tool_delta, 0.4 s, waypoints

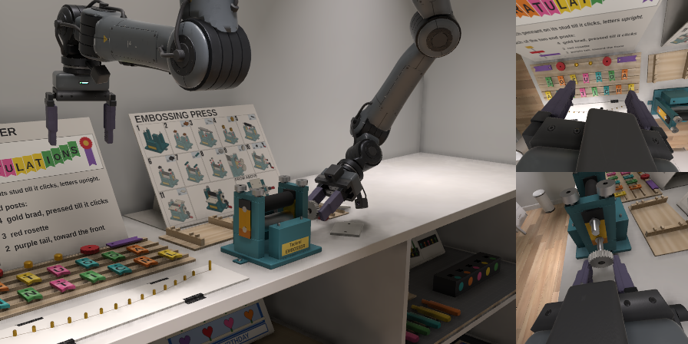R 131 349 1289, -61 50 -61, -71 0 71, 39. L -337 160 1120, -7 99 7, 88 3 46, 94. Base. Camera 413, 0 20 98, 100 -1 0

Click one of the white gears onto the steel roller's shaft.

R501500505499501500490 B500500500
